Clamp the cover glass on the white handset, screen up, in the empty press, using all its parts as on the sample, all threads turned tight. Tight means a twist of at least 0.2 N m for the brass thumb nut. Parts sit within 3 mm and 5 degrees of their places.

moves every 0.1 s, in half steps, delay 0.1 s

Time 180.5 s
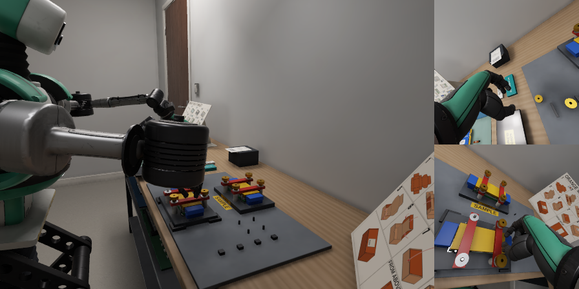C513 R481582423502600500600498507007t514534622i516569626m506544573r490541564l478539558e485526341 L466566514502600500417501444035t515478624i524429625m506428625r490460566l479461560e360525517

R472500472t501490502r500500502
R461500488i499500500m500500501r500500501l500500501
R459502510t500493501
R464502526t502492501
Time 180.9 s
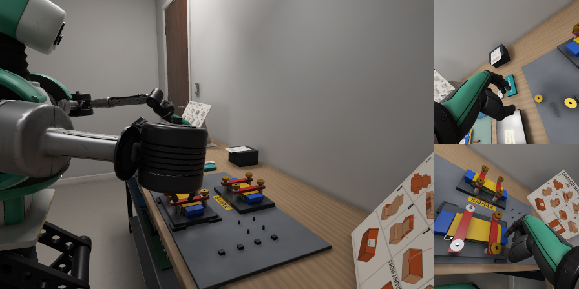C513 R475582420502600500600498507013t511528624i515569626m506544574r490540566l479539559e485528340 L466566514502600500417501444035t515478624i524429625m506428625r490460566l479461560e360525517

R472502523t505493501
R482502513
Rt502500500
R497500499t500502500
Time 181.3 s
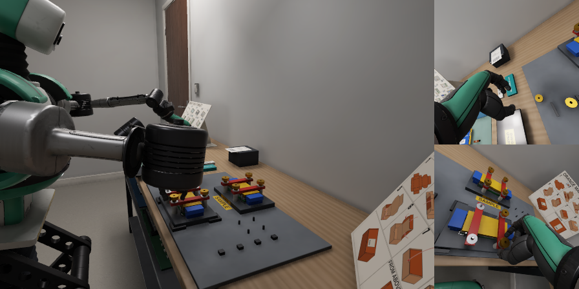C513 R471582423502600500600498508020t516522624i515569626m506544574r490540566l479539560e484529345 L466566514502600499417501444035t515478624i524429625m506428625r490460566l479461560e360525517

Rt499503500
hold
R500494500e501488502 L501504497500498500500
R502466496e503458498 L511526480500492500500e520504502
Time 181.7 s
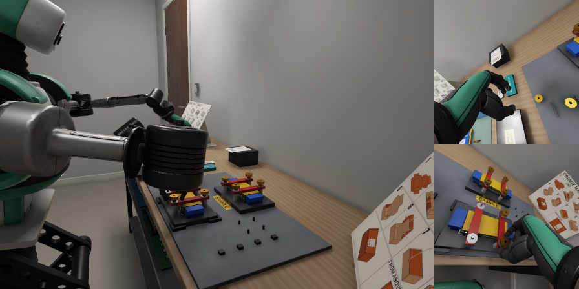C513 R471582423502600500600498507017t515524624i515569626m506544574r490540566l479539560e485528345 L466566514502600500417501444035t515478624i524429625m506428625r490460566l479461560e360525517

R507438489e505426488 L523552461500484500500
R525430467500496500500e499422452 L529572451500480500500
R543442442498490501500e493446409 L527586452500478500500
R555464424498488501500e483476380 L519586466500484500500
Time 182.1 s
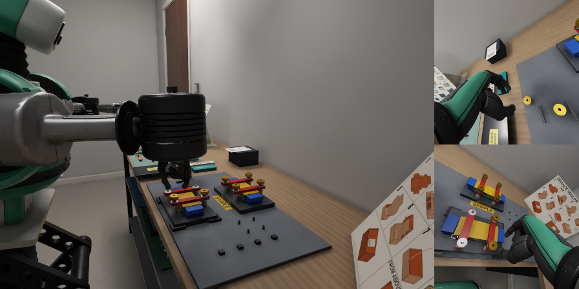C513 R476569416502600500599498511017t515524624i515569626m506544574r490540566l479539560e484514335 L471580505502600499426501433035t515478624i524429625m506428625r490460566l479461560e370529517

R562484415500488500500e470496369 L510576482501492502500
R564492416500488500500e458512369 L503542494502498499500
R564498416500488500500 L499516498
R564498416500488500500
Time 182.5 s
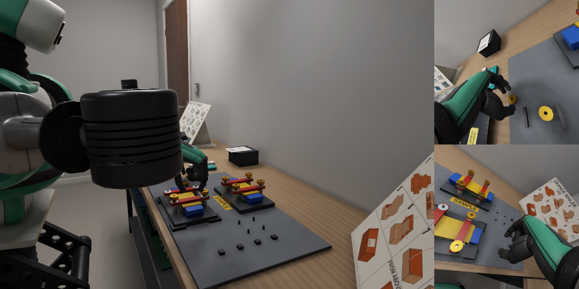C513 R489567398502600500598499520017t515524624i515569626m506544574r490540566l479539560e476516308 L472591503502600500428501431035t515478624i524429625m506428625r490460566l479461560e373533516

R563496414500488500500
R563498414500488500500
R566498415499488498500
R566496415499488498500
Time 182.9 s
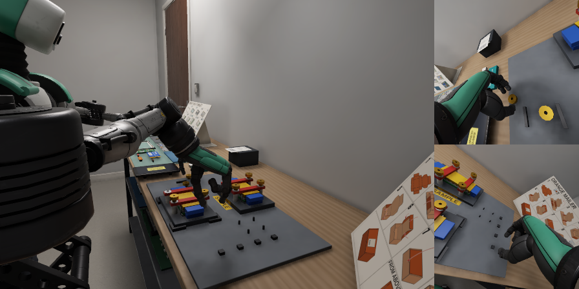C513 R503567380501600500596499528017t515524624i515569626m506544574r490540566l479539560e461518289 L472591503502600500428501431035t515478624i524429625m506428625r490460566l479461560e373533516

R564496416500488500500
R564498416500488500500
R564498416500488500500
R558498424500490500500
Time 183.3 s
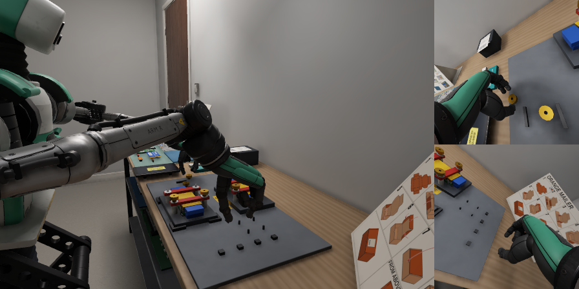C513 R516566362501600500593499537017t515524624i515569626m506544574r490540566l479539560e448519280 L472591503502600500428501431035t515478624i524429625m506428625r490460566l479461560e373533516

R547498438499492498500
R527498463499494498500
R509498488
R500498500
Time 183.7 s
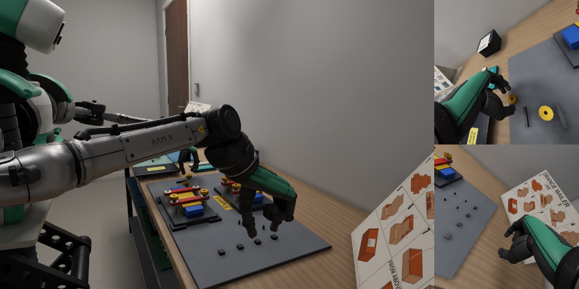C513 R523566353501600500591499541017t515524624i515569626m506544574r490540566l479539560e445519278 L472591503502600500428501431035t515478624i524429625m506428625r490460566l479461560e373533516

hold
L500502500
L500510500
L500522500498500501500t500498500i500502500m500502500
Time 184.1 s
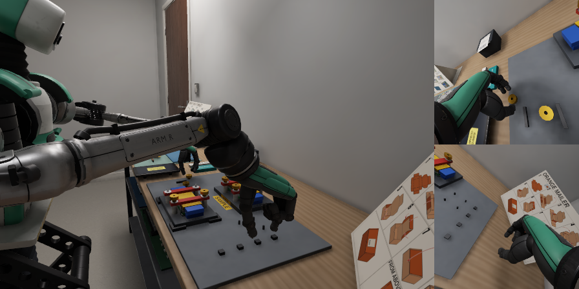C513 R522566353501600500591499541017t515524624i515569626m506544574r490540566l479539560e445519278 L472592503502600500428501431035t515478624i524429625m506428625r490460566l479461560e373534516

L500524500t500496500i500504500m500505500
L498520501t500496500i500504500
L498512501t500496500i500504500m500505500
Lt500497500i500505500m500505500
